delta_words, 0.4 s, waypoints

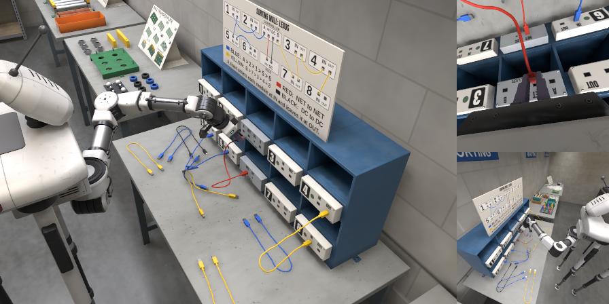R 42 902 1228, 52 80 29, -49 0 87, 14. Base. Camera 1173, 0 62 78, 100 0 0

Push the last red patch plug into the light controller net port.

R right 11 away 6 close 14 B500500500
